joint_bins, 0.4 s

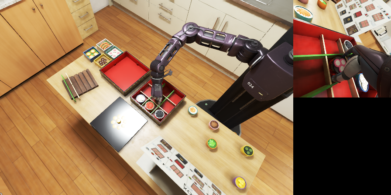R joints 89 65 -104 84 121 -49 -55, 513 -294 44, 0 -1 -100, 53 85 -1, 45, tips 13 0 105, 13 77 105, 5 37 56, -9 36 49, -18 33 44. Torso joints 592. Base. Camera 824 19 879, -27 -38 -89, -83 56 2

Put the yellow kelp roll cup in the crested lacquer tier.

137 130 131 133 124 120 138 136 128 129 128 128 127 128 128 127 131 128 127 131 128 128 129 128 128 128 128
